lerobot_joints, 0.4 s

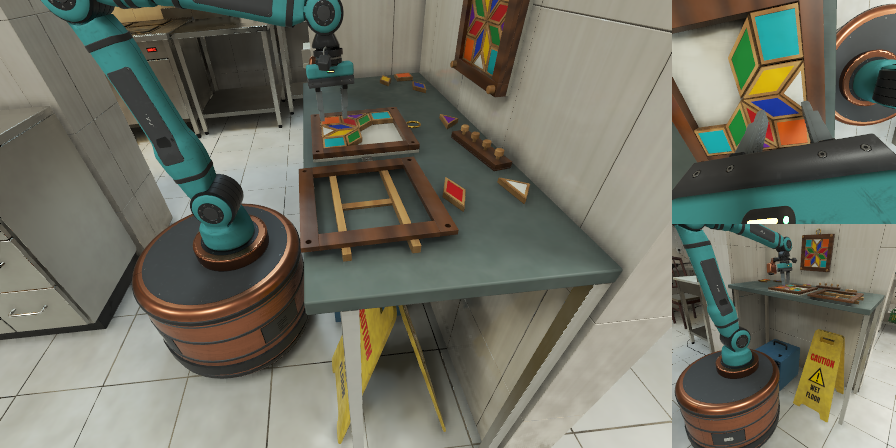R joints 8 -19 122 -7 76 -99, 453 -79 915, 1 -11 -99, -100 -5 0, 48. Camera 396 -921 1232, 4 78 -63, 99 -10 -6
{"j1.pos": 7.8, "j2.pos": -19.1, "j3.pos": 122.1, "j4.pos": -6.6, "j5.pos": 75.8, "j6.pos": -99.1, "grip.pos": 44}

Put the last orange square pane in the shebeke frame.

{"j1.pos": -5.5, "j2.pos": -13.7, "j3.pos": 117.7, "j4.pos": -8.3, "j5.pos": 74.1, "j6.pos": -103.0, "grip.pos": 45}
